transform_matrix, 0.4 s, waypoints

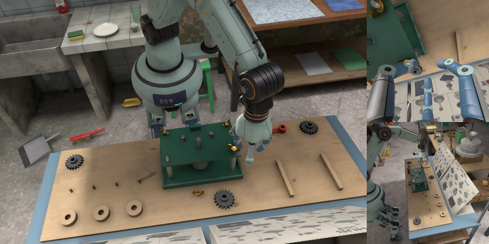R 512 212 154, 0 0 -100, 75 66 1, 46, tips 0 -33 147, 26 15 147, -26 15 146. Base. Camera 954 19 795, -68 2 -74, 11 99 -8
matrix: -0.660 0.752 0.004 0.512 0.752 0.660 0.004 0.212 0.000 0.006 -1.000 0.154; gripper: 0.046; thumb: 0.000 -0.033 0.147; index: 0.026 0.015 0.147; middle: -0.026 0.015 0.146
base: 0.000 0.000 0.000

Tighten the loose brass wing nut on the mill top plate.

matrix: -0.660 0.751 0.006 0.515 0.751 0.660 0.004 0.179 -0.001 0.007 -1.000 0.154; gripper: 0.043; thumb: 0.000 -0.028 0.146; index: 0.026 0.016 0.147
